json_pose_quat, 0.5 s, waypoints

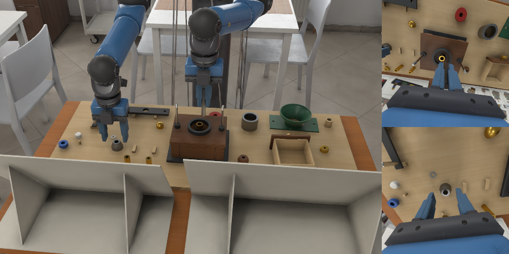R 551 -248 58, 0 1 -100, 0 100 1, 51. L 523 7 179, 0 0 -100, 0 100 0, 11. Base. Camera 1393 53 787, -78 -7 -63, -9 100 0
{"right": {"position": [0.551, -0.248, 0.058], "rotation": [0.001, -0.001, -1.000, -0.003], "gripper": 0.051}, "left": {"position": [0.523, 0.007, 0.179], "rotation": [0.002, -0.002, -1.000, -0.002], "gripper": 0.011}, "base": [0.000, 0.000, 0.000]}

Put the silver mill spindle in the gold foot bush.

{"right": {"position": [0.551, -0.247, 0.060]}, "left": {"position": [0.527, -0.004, 0.156], "rotation": [0.000, 0.000, -1.000, 0.000], "gripper": 0.000}}
